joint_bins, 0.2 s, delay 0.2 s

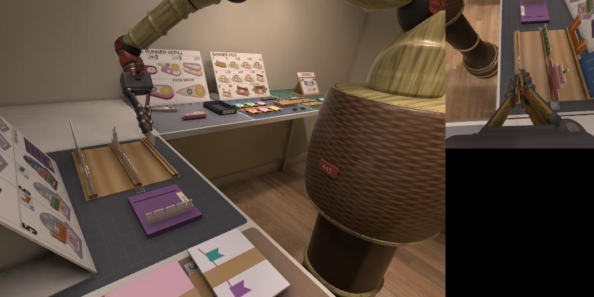R joints 43 75 9 41 21 87 28, 597 -385 71, -12 60 -79, 98 21 1, 1. Torso joints 325. Camera 669 390 356, -37 -83 -42, -93 37 8

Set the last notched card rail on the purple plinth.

127 105 141 154 142 106 142 0 128
